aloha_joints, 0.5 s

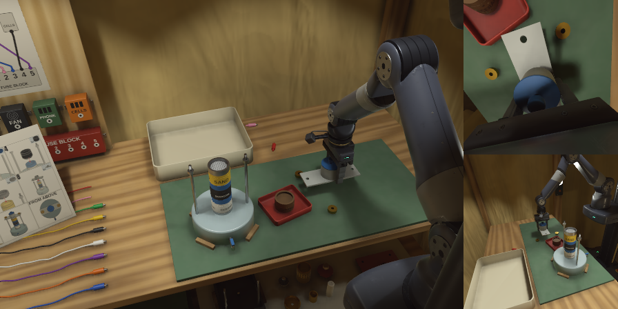R joints 1 59 76 0 45 -91, 573 -5 867, 0 0 -100, 100 1 0, 59. Torso joints 582. Base. Camera -299 498 1761, 75 -16 -64, -24 -97 -5
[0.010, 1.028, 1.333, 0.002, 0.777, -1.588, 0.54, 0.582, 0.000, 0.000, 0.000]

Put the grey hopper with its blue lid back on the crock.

[-0.153, 0.895, 1.270, 0.003, 0.974, -1.426, 0.45, 0.582, 0.000, 0.000, 0.000]
